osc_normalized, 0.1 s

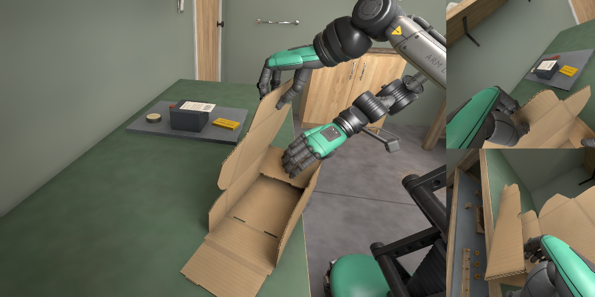R 468 -25 46, 39 -16 -91, 70 69 19, 67, tips 15 6 124, 21 88 125, 4 88 125, -13 88 122, -27 88 109. L 564 21 244, 21 -12 -97, -82 52 -24, 0, tips 16 -37 124, 22 -50 125, 3 -49 124, -12 -48 120, -27 -50 109. Base. Camera 620 532 425, 9 -85 -51, -99 -11 2

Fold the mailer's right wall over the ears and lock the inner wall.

[0.036, -0.011, -0.001, -0.012, -0.009, 0.078, -0.32, 0.000, 0.008, 0.000, 0.000, 0.020, 0.000, 0.001, 0.009, -0.001, 0.000, -0.009, 0.000, 0.001, -0.009, 0.000, 0.000, 0.000, 0.000, 0.000, 0.000, 0.000, 1.00, 0.000, 0.000, 0.000, 0.000, 0.000, 0.000, 0.000, 0.000, 0.000, 0.000, 0.000, 0.000, 0.000, 0.000, 0.000, 0.000, 0.000, 0.000]
